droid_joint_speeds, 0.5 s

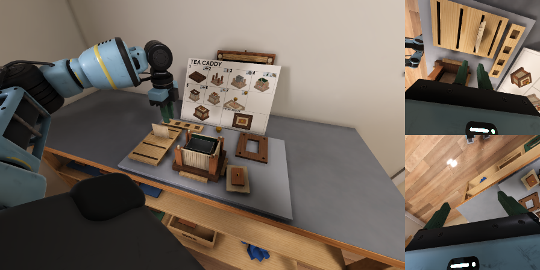R joints 154 39 -89 110 -56 102 -106, 401 -161 1140, 0 0 -100, 0 100 0, 110. L joints 140 73 -102 98 97 -97 -44, 478 460 980, 0 0 -100, 93 36 0, 22. Torso joints 378. Head 40 39. Camera 190 55 1291, 59 50 -64, 64 -77 0

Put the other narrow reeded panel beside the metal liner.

[0.00, 0.00, 0.00, 0.00, 0.00, 0.00, 0.00, 0.00, -0.10, 0.16, 0.00, -0.09, -0.09, 0.07, -0.25, 0.80, 0.000, 0.00, 0.00]
